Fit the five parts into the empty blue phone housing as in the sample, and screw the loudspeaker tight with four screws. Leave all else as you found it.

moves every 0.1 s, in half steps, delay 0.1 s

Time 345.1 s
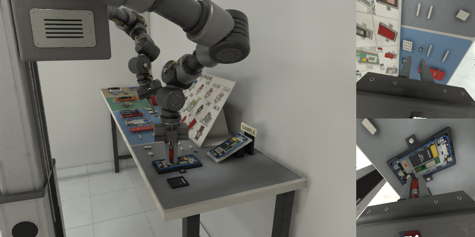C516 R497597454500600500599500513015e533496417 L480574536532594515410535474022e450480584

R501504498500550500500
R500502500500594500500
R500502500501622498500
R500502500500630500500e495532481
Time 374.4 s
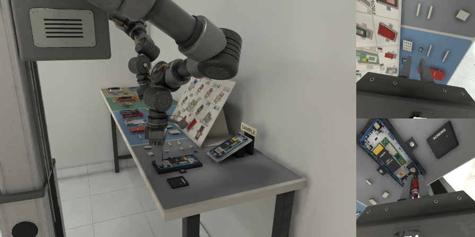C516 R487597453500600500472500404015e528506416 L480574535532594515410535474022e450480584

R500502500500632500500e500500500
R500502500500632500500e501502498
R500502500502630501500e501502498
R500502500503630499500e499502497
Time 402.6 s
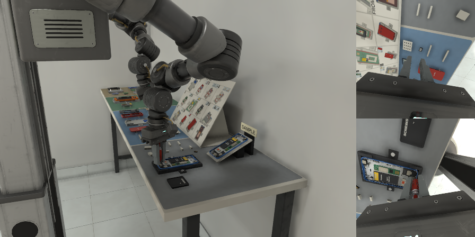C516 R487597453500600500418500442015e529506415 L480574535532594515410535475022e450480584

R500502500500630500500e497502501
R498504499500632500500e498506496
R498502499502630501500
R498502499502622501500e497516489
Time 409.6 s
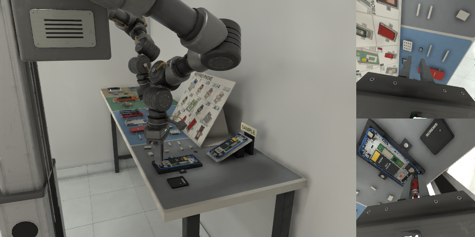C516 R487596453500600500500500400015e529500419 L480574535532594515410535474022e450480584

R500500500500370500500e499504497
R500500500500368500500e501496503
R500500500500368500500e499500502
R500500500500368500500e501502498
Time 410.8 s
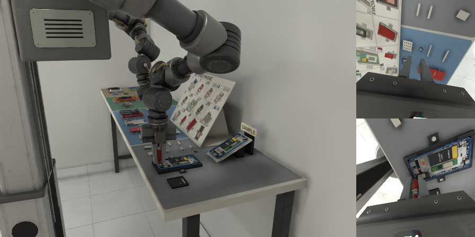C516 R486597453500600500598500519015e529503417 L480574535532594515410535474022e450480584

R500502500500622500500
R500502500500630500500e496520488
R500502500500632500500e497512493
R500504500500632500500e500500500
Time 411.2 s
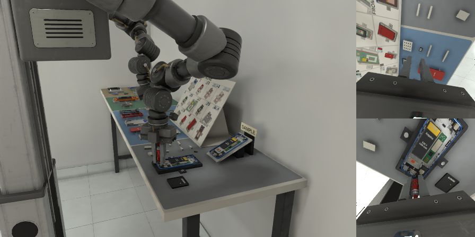C516 R487597453500600500581500442015e528506415 L480574535532594515410535475022e450480584

R501504498501632498500e500502500
R501502498500632500500e500500500
R501502498500632500500e499504497
R501504498500632500500e499498502
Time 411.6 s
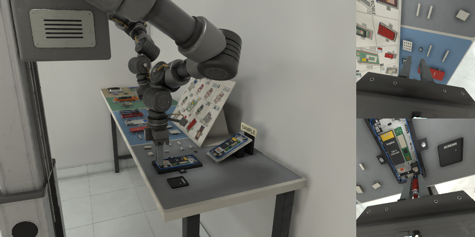C516 R487597453500600500506500400015e528506415 L480574535532594515410535475022e450480584

R501504498500630500500e499504497
R501502498500630500500e500500500
R501504498500632500500e499504497
R501504498500630500500e501498503
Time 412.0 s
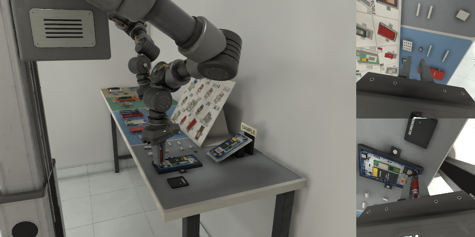C516 R487597453500600500426500433015e528506415 L480574535532594515410535475022e450480584

R500504500500630500500e499504497
R498504499500630500500e500502500
R498504499500632500500
R498502499502622501500e495520485
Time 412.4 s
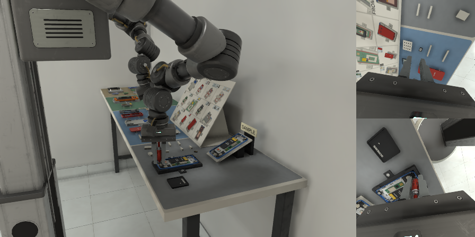C516 R487597453500600500401500516015e528507415 L480574535532594515410535474022e450480584

R498504499502582501500
hold
R500502500500508500500
hold
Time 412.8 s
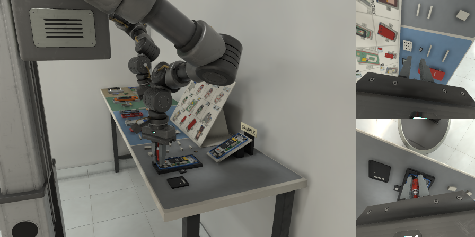C516 R487597453500600500419500559015e528509413 L480574535532594515410535475022e450480584

hold
hold
R500500500e501492506
R500496500500490500500e505484510
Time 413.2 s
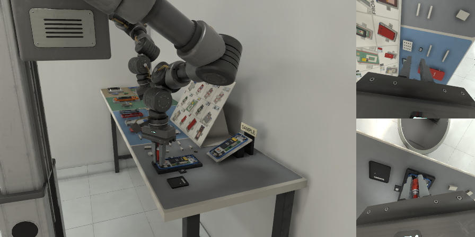C516 R487597453500600500420500560015e528509414 L480574535532594515410535475022e450480584

R500496500500448500500e507476516
R498496499500404500500
R501498498500376500500
R501498498498370499500e503464525
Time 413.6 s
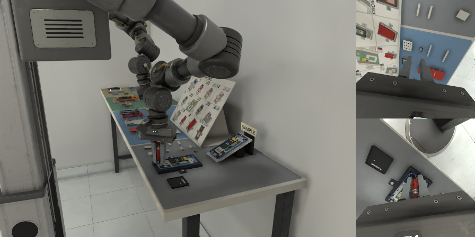C516 R487597453500600500401500510015e529504417 L480574536532594515410535475022e450480584

R500498500498370499500
R500500500500370500500e500492507
R500500500499368502500
R501500498500368500500e500506496
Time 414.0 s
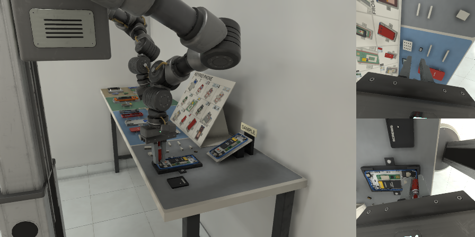C516 R487597453500600500429500429015e529500419 L480574536532594515410535474022e450480584

R502498501500368500500e499498502
R500500500500370500500e498506496
R499500502500370500500e498502499
R498500499500368500500e498502499
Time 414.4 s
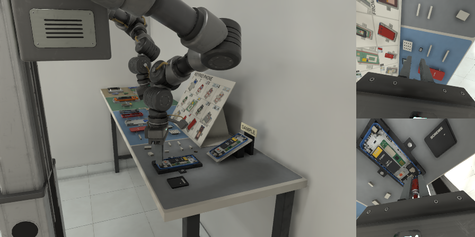C516 R487597453500600500511500401015e529500419 L480574535532594515410535475022e450480584

R500500500500368500500e499506497
R500500500500368500500
R500500500500370500500e500502500
R500498500500370500500e499498502
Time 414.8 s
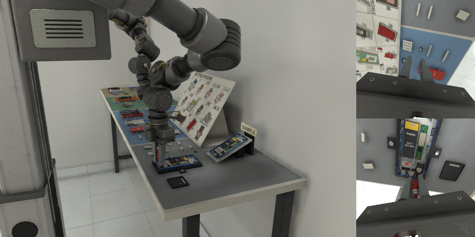C516 R487597453500600500584500446015e529500420 L480574535532594515410535474022e450480584

R498500499500368500500e499506494
R498500499500376500500
R498500499500418500500
R500500500
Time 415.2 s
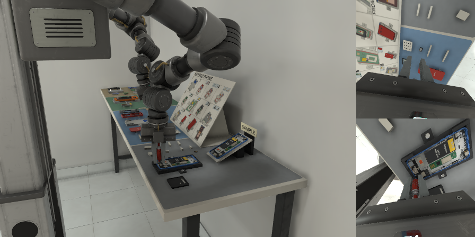C516 R486597453500600500598500521015e529499420 L480574535532594515410535475022e450480584

R500502500
R501504498500510500500
R501504498500550500500
R500502500500594500500
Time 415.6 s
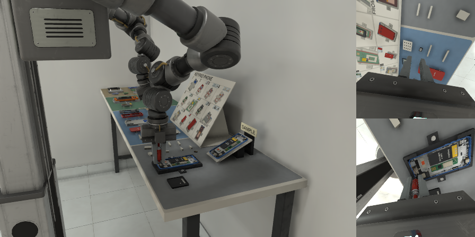C516 R487597453500600500599500512015e529500419 L480574536532594515410535474022e450480584

R500502500500622500500e497528482
R500502500500630500500
R501502498501632498500e497528482
R501502498501632498500e498512492
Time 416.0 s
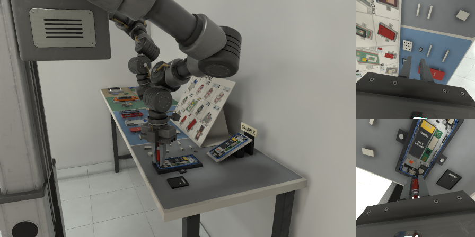C516 R487597453500600500574500433015e528506416 L480574535532594515410535475022e450480584

R501502498500632500500e500500500
R501502498500630500500e500498500
R501502498500630500500e498502499
R500502500500632500500e499504497
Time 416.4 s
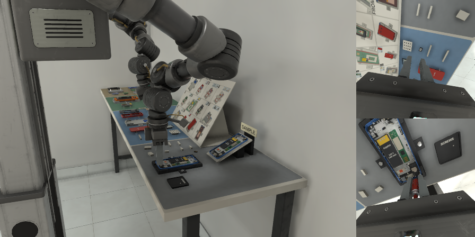C516 R487597453500600500494500400015e528506415 L480574535532594515410535475022e450480584

R500502500500630500500e501498503
R501502498500632500500e501502498
R501502498500632500500e500500500
R499502497500632500500e500504496
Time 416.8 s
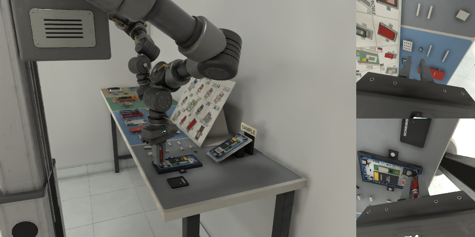C516 R487597453500600500419500442015e528506415 L480574535532594515410535475022e450480584

R498502499500632500500e501498503
R498502499500630500500e498506496
R500502500500632500500e498512492
R500502500502622501500e497516486
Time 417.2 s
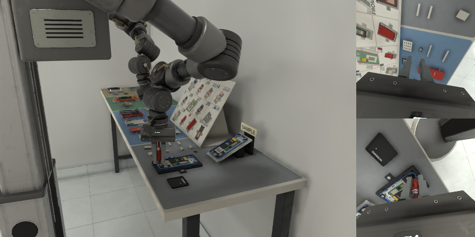C516 R487597453500600499404500527015e528507415 L480574535532594515410535475022e450480584

R500502500503582499500
hold
hold
hold
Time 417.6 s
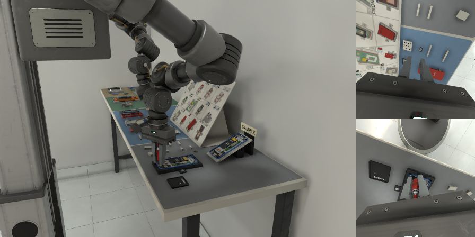C516 R487597453500600500420500559015e528509414 L480574535532594515410535475022e450480584

R500498500
R501496498500492500500
R500496500500450500500
R498498499498404499500
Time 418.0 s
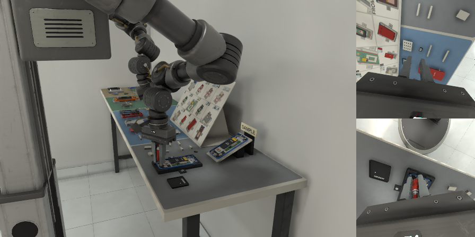C516 R487597453500600500413500550015e528508414 L480574535532594515410535475022e450480584

R498498499498376499500e506466525
R500498500498370499500
R502498501499368502500
R500500500499368502500e501482514
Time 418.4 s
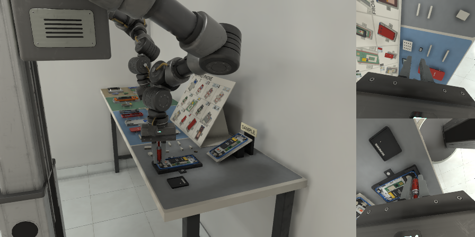C516 R486597453500600500406500466015e529501419 L480574536532594515410535474022e450480584

R501500498500370500500e502488508
R501500498500368500500e499500502
R500498500500368500500e498502499
R500500500500368500500e498502499
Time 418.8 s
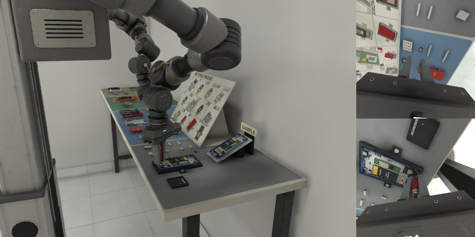C516 R487597453500600500467500406015e529500419 L480574535532594515410535475022e450480584

R499500502500370500500e499500502
R500500500500368500500e501498503
R500498500500368500500e500502500
R500500500500368500500e499498502
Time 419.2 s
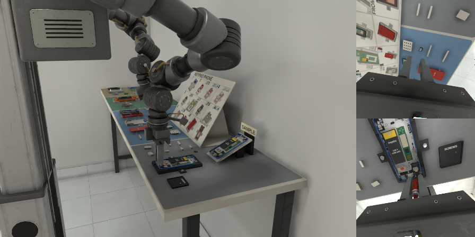C516 R487597453500600500553500415015e529500419 L480574535532594515410535474022e450480584

R500500500500368500500e499504497
R500500500500370500500e498502499
R498500499500370500500e499504497
R498500499500376500500
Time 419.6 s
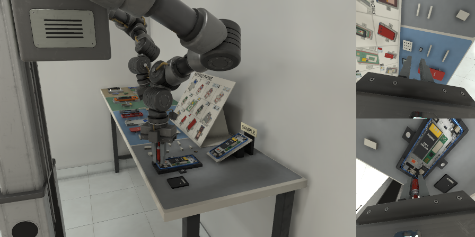C516 R487597453500600500599500487015e529500419 L480574535532594515410535475022e450480584

R498500499500418500500
hold
R500502500e500510493
R500504500500510500500e498520487
